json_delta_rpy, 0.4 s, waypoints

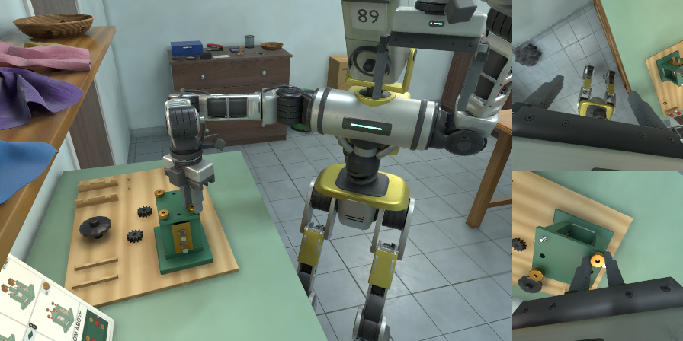R 415 -328 991, 0 0 -100, 21 98 0, 24. L 392 95 1305, 0 0 -100, 0 -100 0, 110. Base. Camera 969 80 1486, -78 -35 -51, -40 91 0

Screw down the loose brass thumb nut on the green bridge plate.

{"right": {"position": {"x": 1.0, "y": -0.1, "z": 0.0}, "rotation": {"roll": -0.3, "pitch": -0.2, "yaw": -53.3}, "grip": 0.00}, "left": {"position": {"x": 0.3, "y": 0.0, "z": 0.1}}}
